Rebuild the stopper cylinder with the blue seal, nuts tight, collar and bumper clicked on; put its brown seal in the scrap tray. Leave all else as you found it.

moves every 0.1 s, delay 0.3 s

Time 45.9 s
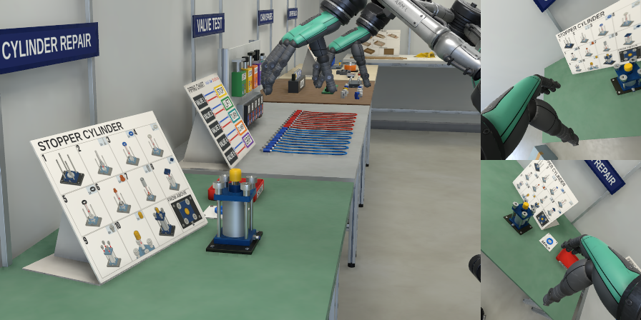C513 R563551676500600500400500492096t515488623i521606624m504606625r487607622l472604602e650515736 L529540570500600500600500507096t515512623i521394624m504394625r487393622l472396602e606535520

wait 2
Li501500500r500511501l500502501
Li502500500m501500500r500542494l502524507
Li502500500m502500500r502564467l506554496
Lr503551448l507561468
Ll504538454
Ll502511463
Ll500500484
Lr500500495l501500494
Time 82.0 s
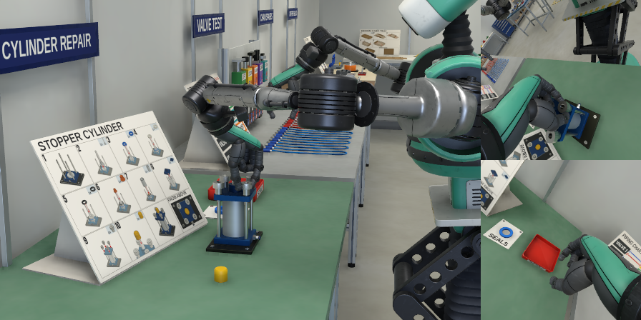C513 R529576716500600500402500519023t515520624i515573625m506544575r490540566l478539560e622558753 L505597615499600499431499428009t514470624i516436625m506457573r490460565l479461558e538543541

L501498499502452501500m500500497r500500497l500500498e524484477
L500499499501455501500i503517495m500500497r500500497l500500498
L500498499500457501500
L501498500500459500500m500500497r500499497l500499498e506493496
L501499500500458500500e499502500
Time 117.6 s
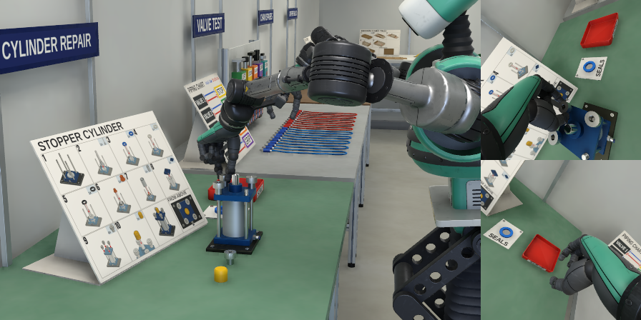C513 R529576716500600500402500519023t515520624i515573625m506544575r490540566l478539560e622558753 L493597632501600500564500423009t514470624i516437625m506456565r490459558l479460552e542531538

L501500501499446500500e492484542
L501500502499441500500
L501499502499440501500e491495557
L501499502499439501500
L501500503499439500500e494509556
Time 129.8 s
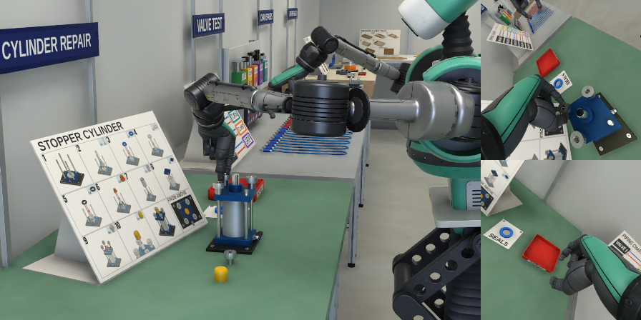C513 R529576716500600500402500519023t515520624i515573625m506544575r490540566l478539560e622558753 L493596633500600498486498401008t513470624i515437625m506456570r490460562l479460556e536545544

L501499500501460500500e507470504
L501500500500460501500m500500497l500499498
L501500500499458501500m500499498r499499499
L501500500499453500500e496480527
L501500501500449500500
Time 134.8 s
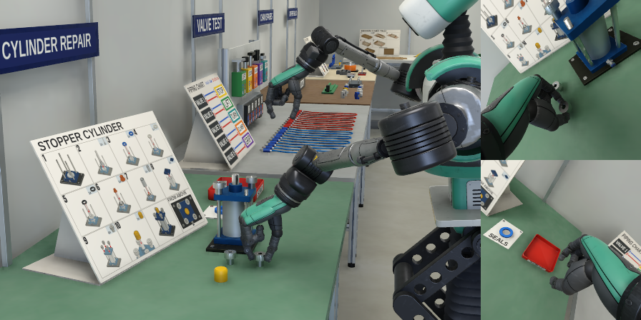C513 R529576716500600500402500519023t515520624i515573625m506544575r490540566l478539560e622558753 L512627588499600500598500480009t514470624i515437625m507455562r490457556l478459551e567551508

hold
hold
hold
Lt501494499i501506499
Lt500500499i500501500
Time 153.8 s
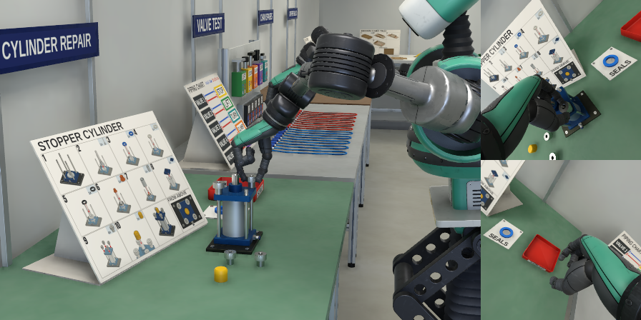C513 R529575715500600500402500519023t515520624i515573625m506544575r490540566l478539560e621559753 L508597629501600500598499480009t515470624i515437625m506455563r490459557l478458551e543528539

L501499503498439500500e493499555
L501500503498440500500e502488555
L500499502499440500500e505489548
L500499502500452501500
L500499502500476500500
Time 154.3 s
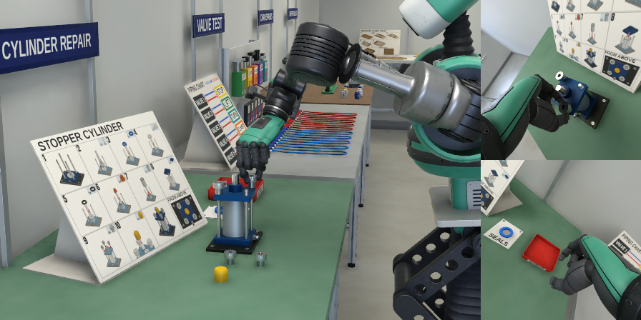C513 R529576715500600500402500519023t515520624i515573625m506544575r490540566l478539560e621559753 L508597629501600501561499579009t514470624i515437625m506455562r490458556l478458551e536525566

hold
hold
hold
L499499501500506500500t502492498i501509498
L499498501500515500500t499500500i500501500e503492496
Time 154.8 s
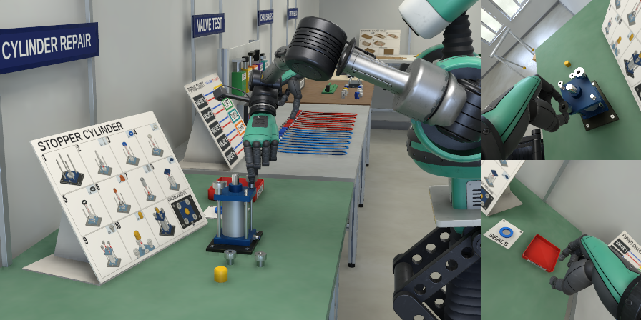C513 R529576715500600500402500519023t515520624i515573625m506544575r490540566l478539560e621559753 L509596629500600500511500599009t514470624i515437625m506455562r490458556l478458551e536524579

L498497500500534500500t500501500i500499500
L498495500500551501500t499502500
L499495500500559501500t500502500i500499500e507484462
L500497499499560500500t500502500i500498500e508489456
L500498498499560500500t500502500e510495449
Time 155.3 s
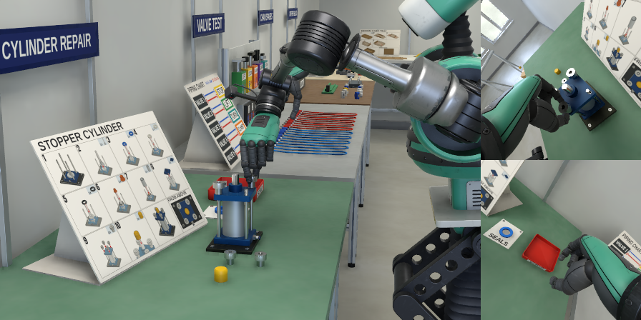C513 R529576716500600500402500519023t515520624i515573625m506544575r490540566l478539560e621559753 L508596630500600500545499589012t514472624i515434626m506455562r490458556l478458551e537521576

L500500498500560500500m500500502r500501502l500501501
L499500499500560500500t501501500i500499499m500501506r500503503l501502505e513511442
L499500499500559500500i500499500m500500507r500501506l500501504
L500499500501554500500i500499500m500501507l501502504e514515457
L500500499501547500500m500500504r500501503l500501504
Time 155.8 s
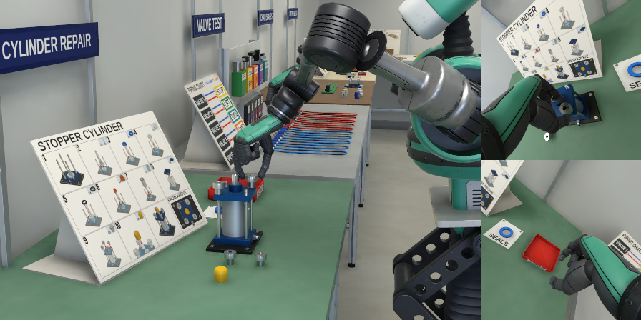C513 R529576716500600500402500519023t515520624i515573625m506544575r490540566l478539560e621559753 L508595629500600499600500498016t514474624i515433626m506455563r490459557l478459551e542517552

L499499500501543500500r500500502l501501504
L499500500501541499500m500500502r500500502l500500503
L499500500501539499500m500500502r500499503
L499500500500539499500r500500502
L500500500500541499500m500500502r500500502
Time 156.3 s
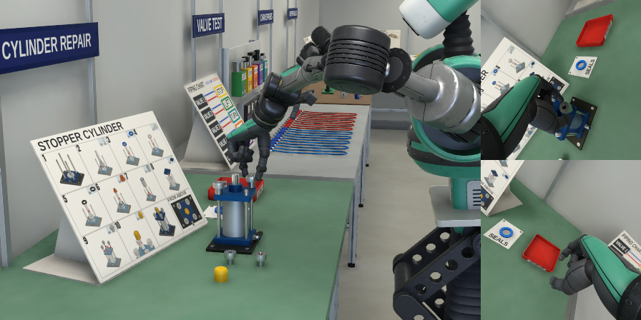C513 R530576716500600500402500519023t515520624i515573625m506544575r490540566l478539560e622559753 L508595629499600499559500419016t515474624i515431625m506456571r490460563l479461558e548525532

L500500501500543499500
L500500501500547499500
L500500501500554499500e479515534
L501501501500559499500
L501502502500561499500
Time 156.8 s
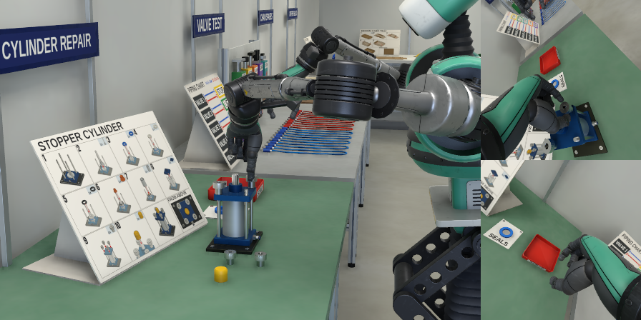C513 R529576716500600500402500519023t515520624i515573625m506544575r490540566l478539560e622559753 L508594629499600499487499401016t515475624i515431625m507456574r490460566l478461559e544537533

L501503502499561499500e483506558
L501504501499561500500
L501503501499549500500
L501502501498526500500e498499526
hold
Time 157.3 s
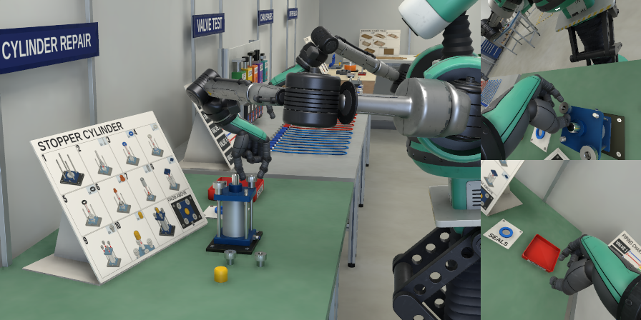C513 R529576716500600500402500519023t515520624i515573625m506544575r490540566l478539560e621559753 L508595630499600501406500466016t515475624i515431625m507456574r490460566l478461559e533544556

hold
hold
hold
L500499500500499500500t500499501i500503500
L500499500500497500500t500496501i500505500
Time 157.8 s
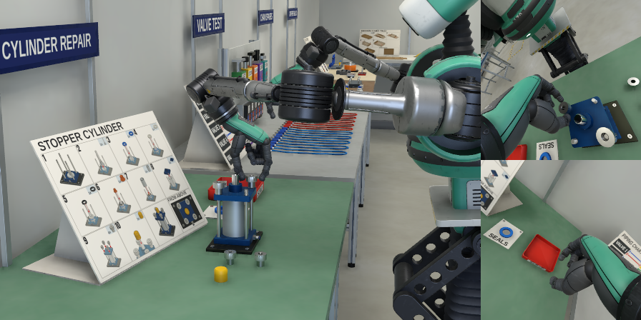C513 R529576716500600500402500519023t515520624i515573625m506544575r490540566l478539560e621559753 L508596630500600500400500499016t515475624i515431625m507456574r490460566l478461559e531544568

L500500499500493500500t500496500i500505500
L500500499500486500500t500494500i500506500
L500500499500467500500t500496499i500503499e503500471
L500500499500450500500t502490497i502509497m500500498r500500498l501500499
L500500498501441500500t503484495i502515495m500500497r500500497l501500497e513496445
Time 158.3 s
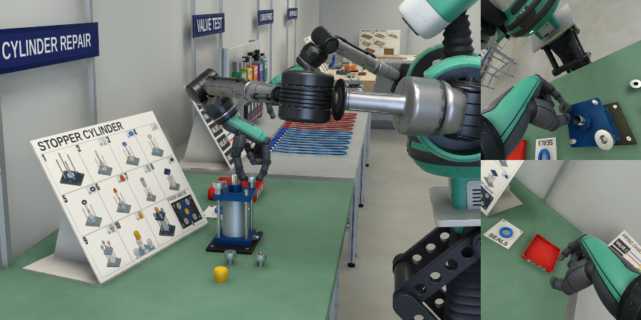C513 R529576716500600500402500519023t515520624i515573625m506544575r490540566l478539560e622559753 L508596630500600500400500491012t515472625i515435626m507456574r490460566l478461559e531544567

L500500497501439500500t504482495i502516495
L501499497501439500500i502516495m500500497r500500497l501500497e522488449
L501499498501441500500t505484495m500500497r500500497
Re500499500 L501500498501448500500i503517494m500500497l501499498e521481469
L501500499501455500500m500500497r500500497l500500498e518473481
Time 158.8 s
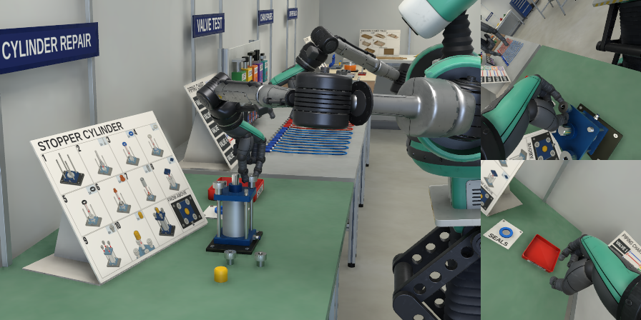C513 R529576716500600500402500519023t515520624i515573625m506544575r490540566l478539560e622558753 L508596630500600499450499414008t512469624i515436625m507456571r490460563l479461557e536543545

L502500499501459501500
L502500499501461501500m500500497r500499497l500500498
L502500499500462500500e506481501
L502500500500462500500t505485495m500500497r500499498l500499498e499497502
L502500500500457500500e491514505
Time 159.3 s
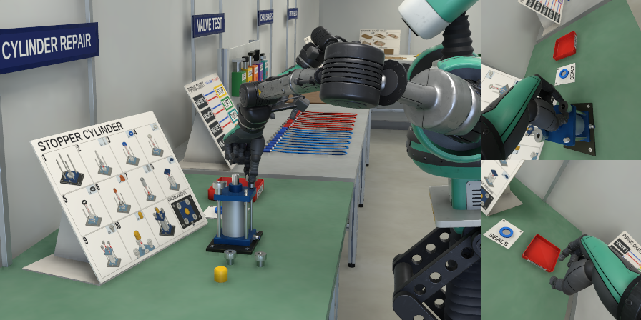C513 R529576716500600500402500519023t515520624i515573625m506544575r490540566l478539560e621559753 L507596629500600500528500404008t513469624i515436625m507456567r490460560l479461554e546531531

L501500500500451500500m500499498r499499499l500499499
L501500501499446501500
L501500502499442501500
L501500502499440501500r500499499l500499500
L501499502499439501500e485490559
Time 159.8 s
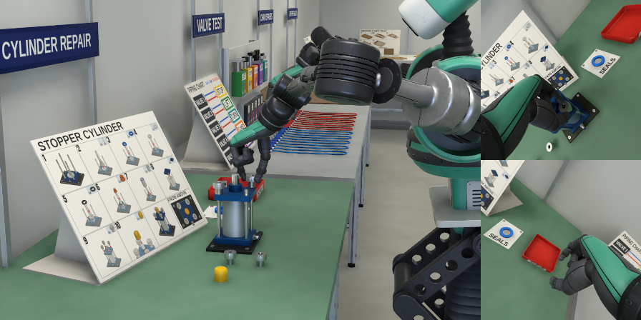C513 R529576715500600500402500519023t515520624i515573625m506544575r490540566l478539560e621559753 L508596629501600501592499460008t515469624i515437625m507455563r490459557l479459551e545530534

L501499502499439500500e490492559
L501499503499440500500e495493556
L500500503499440500500e501490553
L500499502499439500500e502496545
L500499502499452500500t506483495r500499499
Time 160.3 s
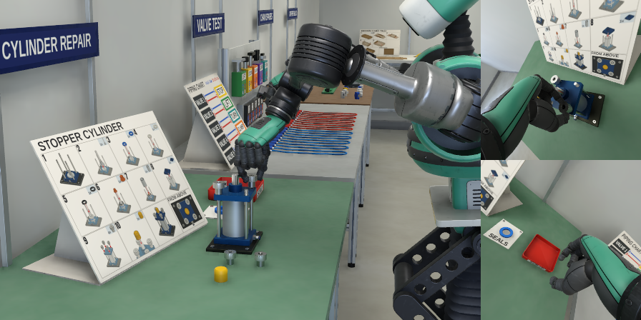C513 R530576716500600500402500519023t515520624i515573625m506544575r490540566l478539560e622558753 L508596629501600501577499564009t514470624i515437625m507455563r490458556l478458551e536525561

L499499502499476500500
hold
hold
hold
L498499501500507500500t502492498i501508498
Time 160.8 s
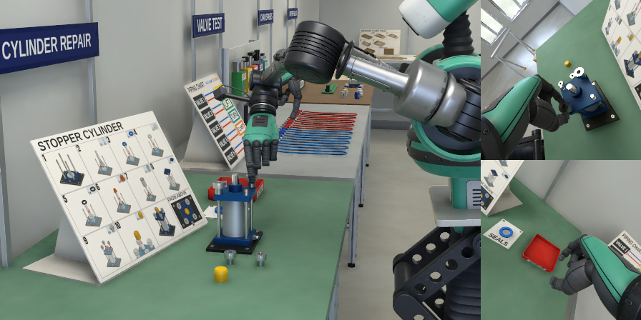C513 R529576716500600500402500519023t515520624i515573625m506544575r490540566l478539560e622558753 L509596630500600500512500599009t515469624i515437625m507455563r490457556l478458551e536525579

L498498500500516500500t499500500i500501500e503491494
L498496500501532500500t499501500i500499500
L498495500500547501500t499502500i500499500
L499495499500554501500t500502500i500499500e506486466
L500497499500555500500t500502500i500499500e508488460
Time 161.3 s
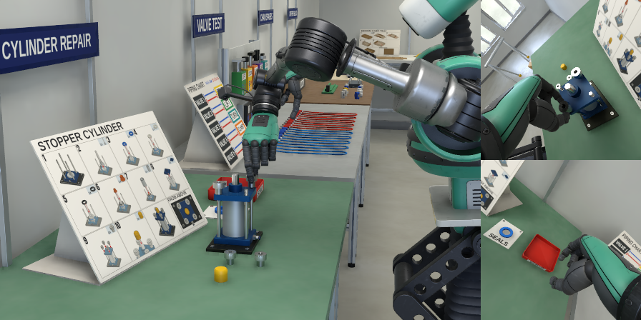C513 R529576716500600500402500519023t515520624i515573625m506544575r490540566l478539560e622558753 L509596630500600500527500596011t515471624i515435625m507455563r490457556l478458551e536524578

L500498499500555500500
L499500499500555500500t500501500m500500501r500501501l500500501
L499500499500555500500t500502500i500499500m500501505r500502504l501502503e512506447
L500500498500555500500t501502500m500500506r500501504l500501503
L500499499500554500500i500499500m499501507r500501507l501502505e515513454
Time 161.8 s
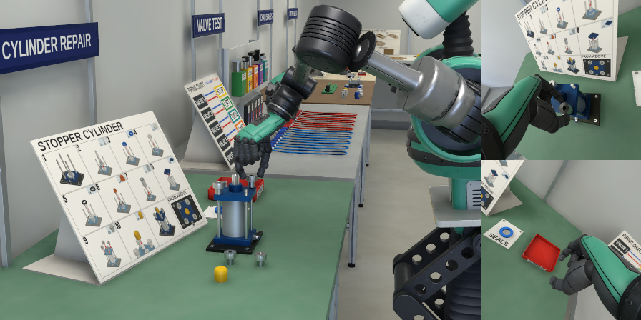C513 R530576716500600500402500519023t515520624i515573625m506544575r490540566l478539560e622559753 L508595630500600500596500530014t514473624i515433625m507455563r490457556l478458551e540518559

L500500499500551500500i500499500m499499504r500501505
L499500500501546500500m500500502r500500504l500500503
L499500500501542500500m500500502r500500502l500500502
L499499500501540499500m500500502r500500502l500500502
L500500501501540499500e495527494
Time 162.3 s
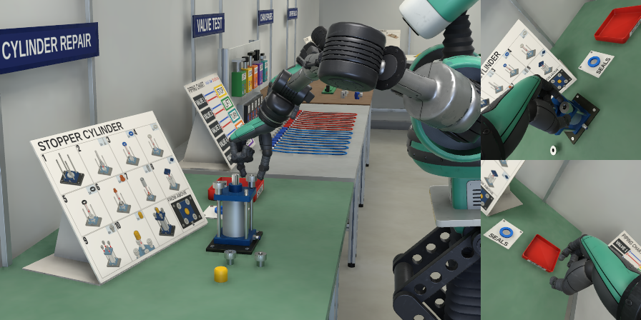C513 R530576716500600500402500519023t515520624i515573625m506544575r490540566l478539560e622558753 L508595629500600499578499437017t515475624i515431626m506456571r490460563l479461557e546524535

Re500502500 L500500501501541499500m500500502e490538499
L500501500500543499500e486539508
L499500500500549499500
L500501501500554499500
L501501502500555499500
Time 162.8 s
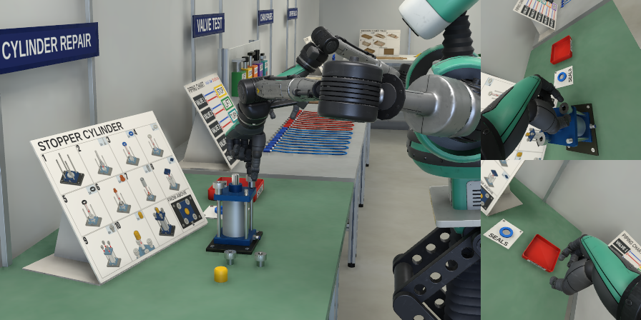C513 R530576716500600500402500519023t515520624i515573625m506544575r490540566l478539560e621559753 L508594630499600499521500402017t515475624i515431626m506456573r490459566l478461559e545537530

L501503501500555499500e480508546
L501504501500556499500
L501503501499548499500
L501502501499526499500
L500501500499508500500
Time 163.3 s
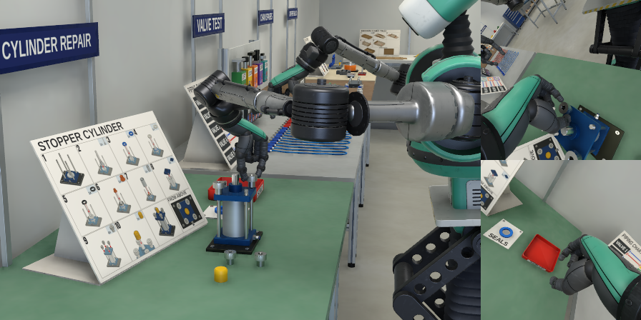C513 R529576716500600500402500519023t515520624i515573625m506544575r490540566l478539560e621559753 L508595630499600501424500434017t515475624i515431626m506456574r490459566l478461559e535548546

hold
hold
hold
L500499501499499500500i500502500e500496501
L501499500500497500500t500496501i500506500e500496498
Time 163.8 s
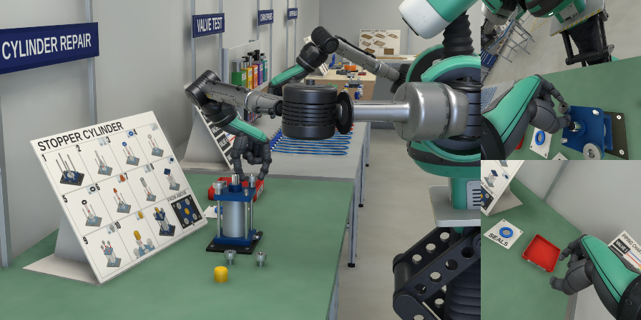C513 R529576716500600500402500519023t515520624i515573625m506544575r490540566l478539560e621559753 L508596630500600501407500463017t515475624i515431626m506456574r490459566l478461559e532549558

L501500500500493500500
L500500499500486500500t500496500i500506500
L500500499500469500500i500503499
L500500499500453500500t501492497i501508497m500500499r500500499l501500499e513497456
L500500498500446500500t502485496i502514495m500500497r500500497l501500497
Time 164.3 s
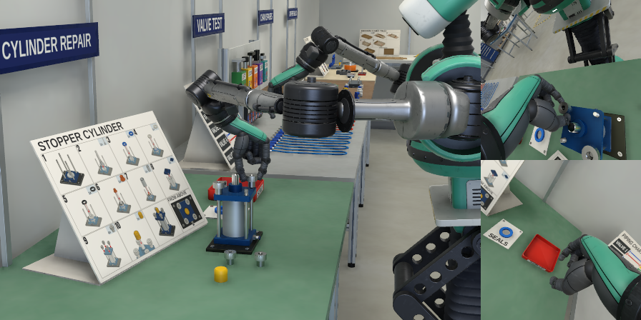C513 R529576716500600500402500519023t515520624i515573625m506544575r490540566l478539560e621559753 L508596630500600500410500456012t515473625i515436626m506456574r490459566l478461559e532548557

L500499498501445500500t503483495i503517494e520490456
Re501496500 L500499498501447501500m500500497r500500497
L500499498501450501500m500500497r500500497l500500498
L500499499501453500500m500500497l500500498
L500500499501456500500m500500497r500500497l500499498
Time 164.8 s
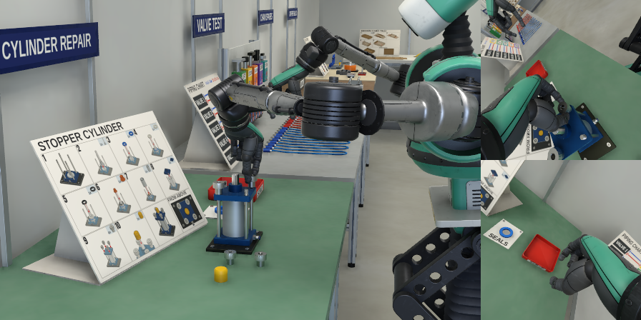C513 R529576716500600500402500519023t515520624i515573625m506544575r490540566l478539560e621559753 L508596630500600499476499403009t514470624i515437625m506456571r490460563l479461556e539546538

L501499499501457501500
L501500499500456501500m500500497r500499497l500499498
L501500499500455500500
L501500499500453500500
L500500499499448501500m500500497r499499498l500499498
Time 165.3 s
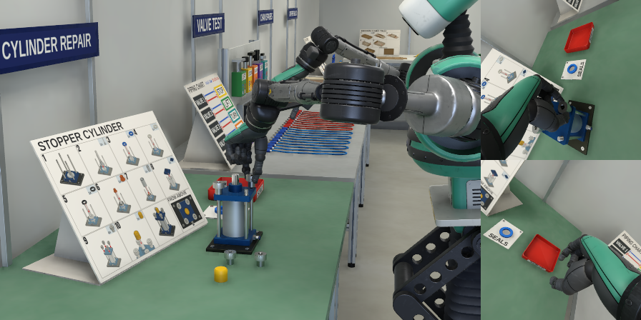C513 R529576716500600500402500519023t515520624i515573625m506544575r490540566l478539560e622558753 L508596629500600500556500417009t515470624i516436625m507456567r490460559l479460554e546538529

L500500500499445501500e480490543
L501499501499444501500e481488550
L501499501499444500500
L501500501499444500500e486499553
L501499501499444500500e493490553
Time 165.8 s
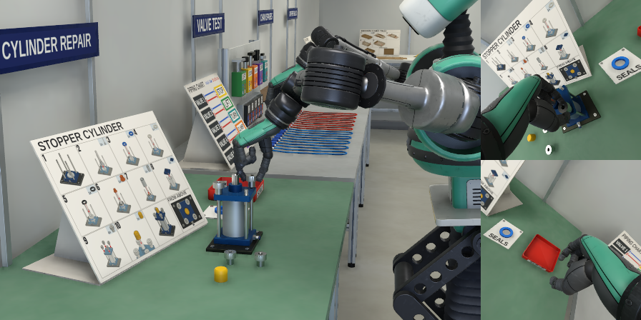C513 R529575716500600500402500519023t515520624i515573625m506544575r490540566l478539560e622558753 L508596629500600501600500495009t516470624i516437625m507456563r490458556l478458551e540533541

L501500501499445500500e502475554
L501499501498445500500e509469552
L501498501499444500500e508482545
L501497501500458500500
L500495501500481499500
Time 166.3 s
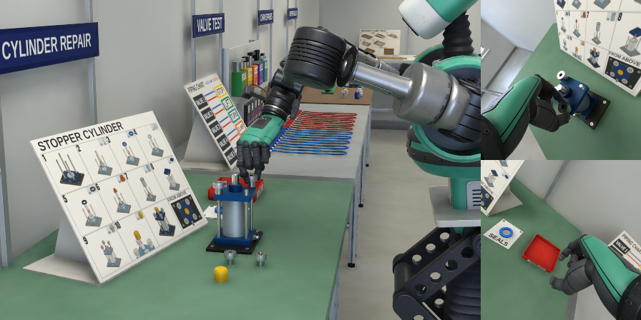C513 R529576715500600500402500519023t515520624i515573625m506544575r490540566l478539560e621559753 L508596629500600501556499583009t516470624i516437625m507456563r490458556l478458551e535527567

L500495500
hold
hold
hold
L500497500
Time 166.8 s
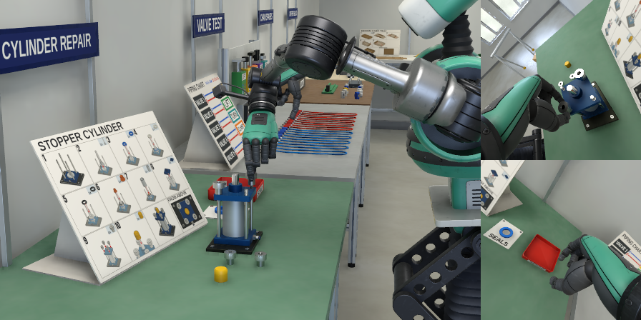C513 R529576715500600500402500519023t515520624i515573625m506544575r490540566l478539560e622558753 L508595630500600500511500599009t516470624i516437625m507456563r490458556l478458551e537523579

L499487499t501487496i502515495m500499500r500499500
L499477496500502500500t501488497i502514496
L495479482500514501500t501489497i502513496e509478480
L491488467500527501500e512474463
L488494455499535500500i502512496e514479446
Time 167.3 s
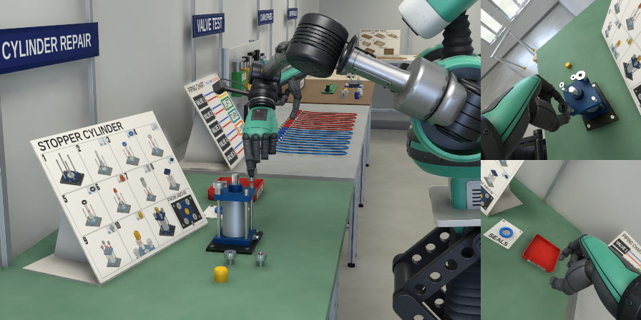C513 R529576716500600500402500519023t515520624i515573625m506544575r490540566l478539560e622558753 L508591629500600500512500599010t516471624i515437625m507455563r490458556l478458551e537522579

L487498451499538499500t500490497e513494434
L487506451500540500500e515508427
L487514453500540500500i501511497
L489521457499539500500e522533428
L490526460499538500500e526551429
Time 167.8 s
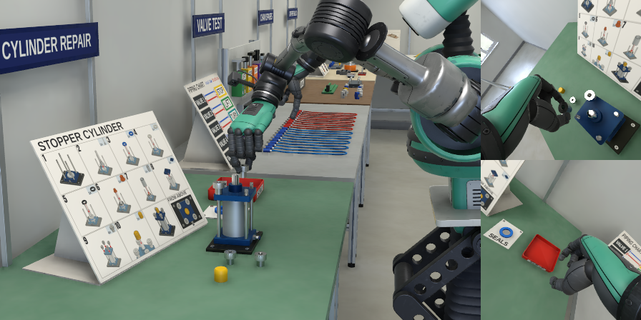C513 R529576716500600500402500519023t515520624i515573625m506544575r490540566l478539560e622558753 L503587609500600500563500578010t516472624i516437625m507455563r490457556l478458551e543513556

L489529460500538501500e536558433
L489531460500537501500e543554444
L492537469500533501500
L495542482500527500500
L497540492500518500500
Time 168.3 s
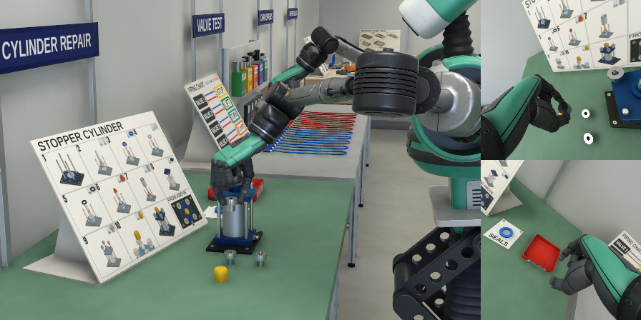C513 R529576716500600500402500519023t515520624i515573625m506544575r490540566l478539560e622558753 L497600587500600500599500516010t515471624i515437625m507455563r490457556l478458551e557533518

L498535498500509500500
L499530500
L500526500501501500500e496509502
L501515499e500510500
L501505499e501504499
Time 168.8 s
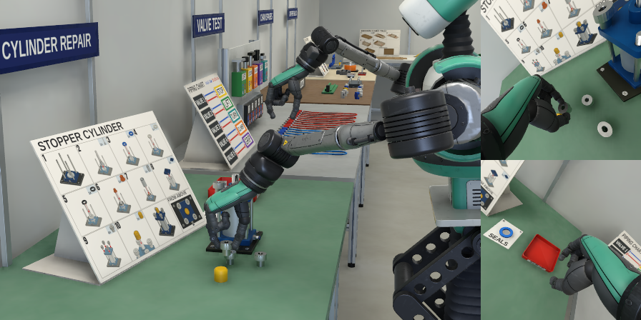C513 R529576716500600500402500519023t515520624i515573625m506544575r490540566l478539560e622558753 L495620580500600499598500480010t515471624i515437625m507455563r490457556l478458551e567546509

hold
hold
hold
L500502500
L500504500
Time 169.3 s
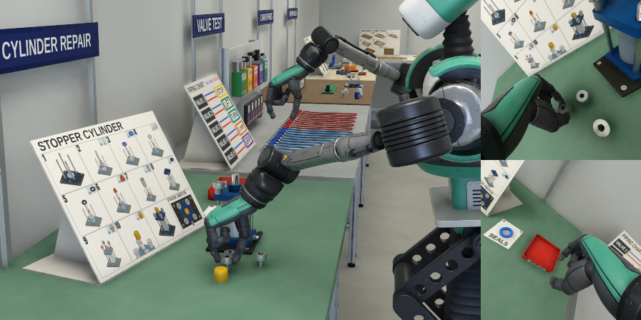C513 R529576716500600500402500519023t515520624i515573625m506544575r490540566l478539560e621559753 L496625580500600500598500480010t515471624i515437625m507455563r490457556l478458551e566549509

L500505500
L499504500
L500504500
L500499500
hold
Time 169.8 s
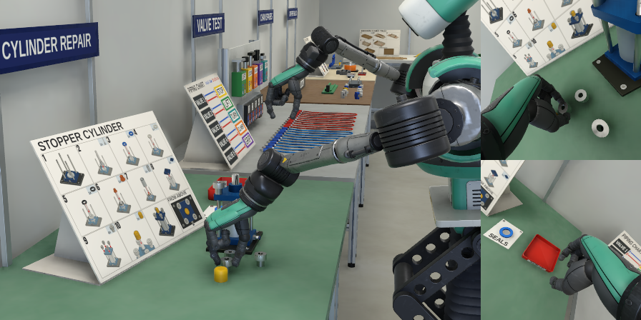C513 R529576716500600500402500519023t515520624i515573625m506544575r490540566l478539560e621559753 L495627580500600500598500480010t515471624i515437625m507455563r490457556l478458551e566549509

hold
L500500500
hold
hold
Lt501491498i502510497
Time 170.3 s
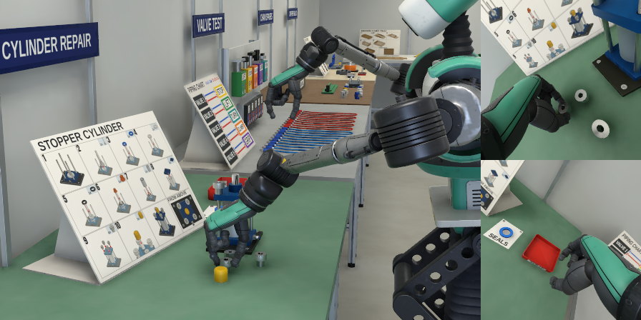C513 R529576716500600500402500519023t515520624i515573625m506544575r490540566l478539560e621559753 L495627580500600500598500480010t515471624i515437625m507455563r490457556l478458551e565549509

Lt500496499i501505499
Lt500501500i500499500
hold
Lt500501500i500498500
Lt500502500i500498500
Lt500504500i500496500
Li500497500
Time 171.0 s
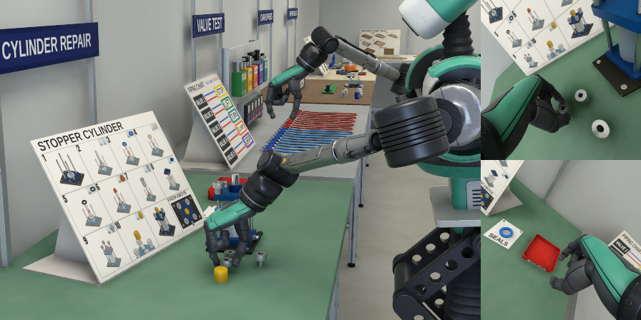C513 R529576716500600500402500519023t515520624i515573625m506544575r490540566l478539560e621559753 L495627580500600500598500480013t515473624i515435625m507455563r490457556l478458551e565549509

Lt500502500i500497500m500501505r500502503l500501501
Li500498500m500501506r500502506l501502505
Lm500500506r500502506l500501504
Lm500500506r500500503l500501503
L500499500m500500502r500500502l501502503
L501487500m499500502r500500502
